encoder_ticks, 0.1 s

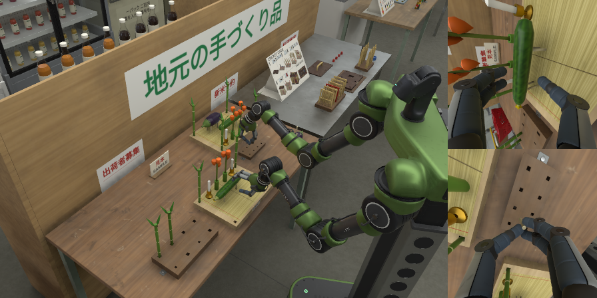R joints 38 29 84 18 -83 141, 556 -576 87, -11 -8 -99, -99 -2 11, 0, tips 0 -6 144, 12 8 146, -12 4 145. L joints -47 23 90 -7 -99 19, 564 -212 117, 75 -34 -57, -50 26 -82, 51, tips 0 34 145, 12 -33 146, -12 -33 147. Torso joints 593. Base. Camera 465 1050 1372, 10 -76 -64, -99 -16 3
2485,2373,2999,2254,1105,3656,0,0,-6,144,12,8,146,-12,4,145,1514,2309,3073,1970,925,2267,51,0,34,145,12,-33,146,-12,-33,147,593,0,0,2048

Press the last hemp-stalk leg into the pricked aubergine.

2575,2344,3070,2295,1035,3594,0,0,-1,141,12,0,143,-12,2,144,1514,2309,3072,1970,925,2267,52,0,35,145,12,-33,146,-12,-34,147,593,0,0,2048
